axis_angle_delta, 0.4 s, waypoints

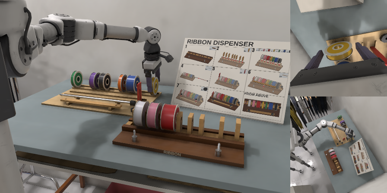R 905 -27 63, 15 2 -99, -98 -13 -15, 104. Base. Camera -62 -500 383, 83 45 -33, 47 -88 -2

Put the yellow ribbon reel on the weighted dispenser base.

position: 0.2 0.0 -1.7; rotation: 0.03 -0.99 -0.12 0.1
base: -0.1 0.0 0.0
